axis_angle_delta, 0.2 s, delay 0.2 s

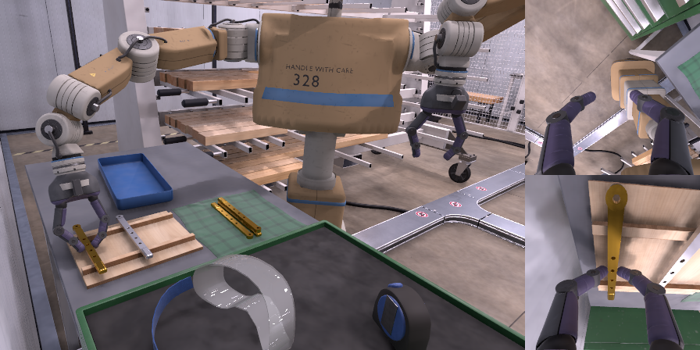R 508 -497 34, 25 25 -93, -69 72 0, 12, tips 0 -15 146, 0 14 146. L 318 220 224, 0 0 -100, 0 -100 0, 50, tips 0 34 146, 0 -33 147. Base. Camera 1111 -99 459, -92 -7 -37, -9 99 5

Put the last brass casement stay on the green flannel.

right position: -1.2 1.7 4.2; rotation: 0.27 0.40 -0.87 0.6; gripper: 0.0; thumb: 0.0 1.5 -0.6; index: 0.0 -2.2 -1.1
left position: 0.0 0.0 0.0; rotation: -0.95 -0.31 -0.06 0.1; gripper: 5.0; thumb: 0.0 0.0 0.0; index: 0.0 0.1 0.0
base: 0.0 0.0 0.0
